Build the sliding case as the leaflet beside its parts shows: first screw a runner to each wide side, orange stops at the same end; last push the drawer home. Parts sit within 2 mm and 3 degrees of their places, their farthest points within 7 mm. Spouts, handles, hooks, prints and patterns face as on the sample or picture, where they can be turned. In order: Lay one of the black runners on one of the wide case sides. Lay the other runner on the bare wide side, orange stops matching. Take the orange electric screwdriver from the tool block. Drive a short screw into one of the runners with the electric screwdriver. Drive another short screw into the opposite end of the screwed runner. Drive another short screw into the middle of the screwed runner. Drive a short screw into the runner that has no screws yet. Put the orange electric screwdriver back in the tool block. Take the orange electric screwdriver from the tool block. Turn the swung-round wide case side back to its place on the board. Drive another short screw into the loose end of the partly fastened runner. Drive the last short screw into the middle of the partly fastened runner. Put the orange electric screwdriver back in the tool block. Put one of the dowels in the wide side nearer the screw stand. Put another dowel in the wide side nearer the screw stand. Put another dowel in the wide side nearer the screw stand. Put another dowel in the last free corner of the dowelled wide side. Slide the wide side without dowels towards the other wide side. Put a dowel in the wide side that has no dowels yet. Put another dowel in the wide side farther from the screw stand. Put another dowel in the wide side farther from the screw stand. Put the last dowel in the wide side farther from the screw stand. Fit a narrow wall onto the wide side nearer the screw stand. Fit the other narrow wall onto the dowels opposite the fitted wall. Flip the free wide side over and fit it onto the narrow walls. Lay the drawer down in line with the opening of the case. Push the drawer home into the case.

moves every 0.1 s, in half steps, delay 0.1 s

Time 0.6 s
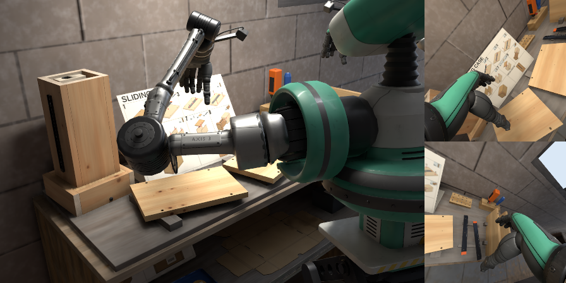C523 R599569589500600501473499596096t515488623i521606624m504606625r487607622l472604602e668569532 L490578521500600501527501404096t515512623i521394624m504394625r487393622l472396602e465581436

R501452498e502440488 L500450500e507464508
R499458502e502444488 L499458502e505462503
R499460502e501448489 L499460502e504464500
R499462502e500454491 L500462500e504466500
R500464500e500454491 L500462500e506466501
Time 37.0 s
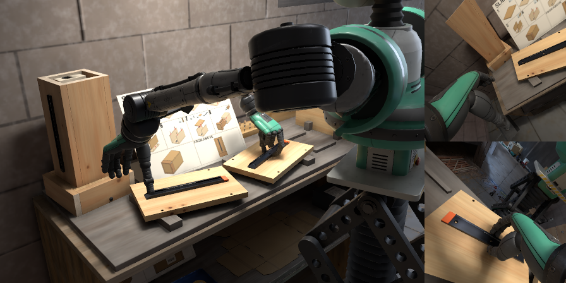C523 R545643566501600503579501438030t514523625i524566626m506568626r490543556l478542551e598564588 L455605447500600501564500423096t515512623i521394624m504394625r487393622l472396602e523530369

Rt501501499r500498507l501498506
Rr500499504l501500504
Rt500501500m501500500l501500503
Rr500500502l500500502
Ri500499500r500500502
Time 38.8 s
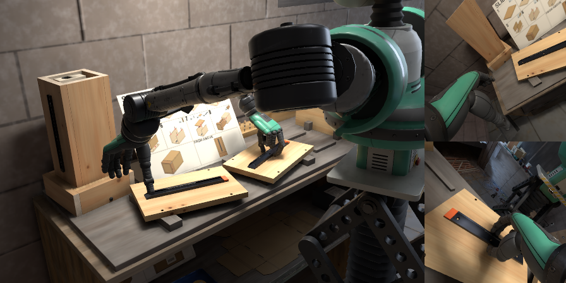C523 R545643566500600501582500443031t515524624i524569625m507569626r490540566l479539560e597564588 L455605447500600501564500423096t515512623i521394624m504394625r487393622l472396602e523530369

Rt500504500i500495500m500494499
Rt500499500i500497500m500497500
Rt500504499i500499499m499498499l500500499
Rt501510498i499498499m499497499r500500497l500500498
Rl501500497
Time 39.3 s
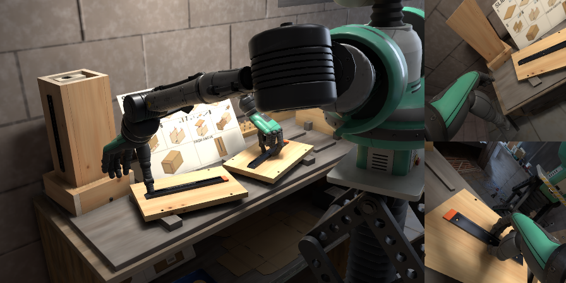C523 R545643566500600501582500443025t515525624i524565625m507565626r490540566l479539560e597564588 L455605447500600501564500423096t515512623i521394624m504394625r487393622l472396602e523530369

Ri499496499m500496499r500500497
Ri500495499m500495498r500500497l501501497
Rt500508498r500500497
Rr500500497l500500498
Rr500500497l500500498
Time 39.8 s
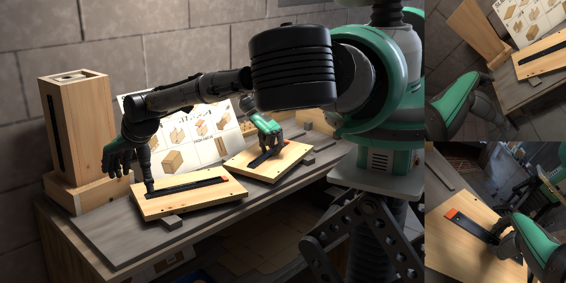C523 R545643566500600501582500443023t515527624i524565625m506565625r490540561l479540555e597564588 L455605447500600501564500423096t515512623i521394624m504394625r487393622l472396602e523530369

hold
R500498500500502500500r500501498l500501498
hold
hold
Rm500496499r499501499l500501499
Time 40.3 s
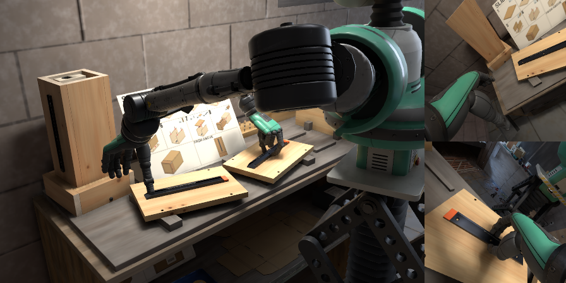C523 R545643566500600501581500442023t515527624i524565625m506565625r491541558l479540552e597564588 L455605447500600501564500423096t515512623i521394624m504394625r487393622l472396602e523530369

hold
hold
R503498500502502504500r500501499l500501499
R504498498504502505500
R504498498
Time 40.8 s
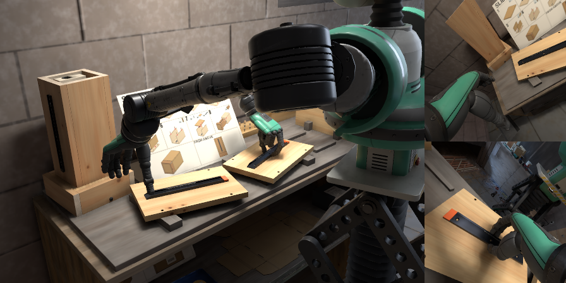C523 R545643566498600502581502441023t515527624i524565625m506565626r490542556l478542551e598564588 L455605447500600501564500423096t515512623i521394624m504394625r487393622l472396602e523530369

hold
hold
hold
hold
hold
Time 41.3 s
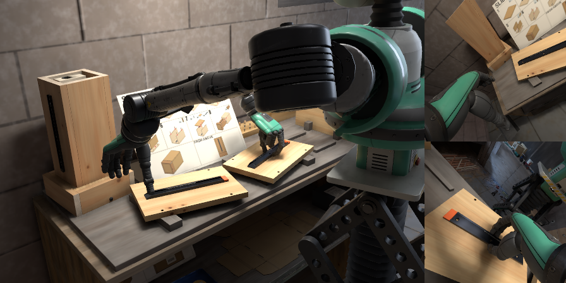C523 R545643566498600502581503441023t515527624i524565625m506565626r490542556l478542551e599563589 L455605447500600501564500423096t515512623i521394624m504394625r487393622l472396602e523530369

hold
hold
hold
R500498500502502501500
hold
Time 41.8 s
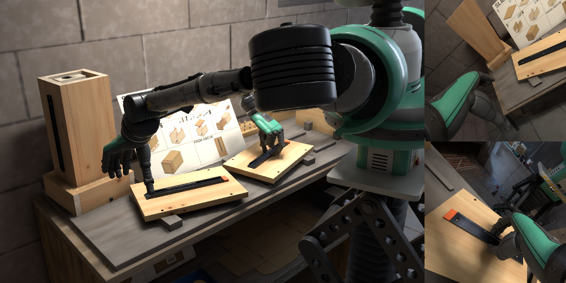C523 R545643566498600502581503441023t515527624i524565625m506565626r490542556l478542551e599564589 L455605447500600501564500423096t515512623i521394624m504394625r487393622l472396602e523530369

hold
hold
hold
hold
Rt501506499i499497499m500497499r500501500
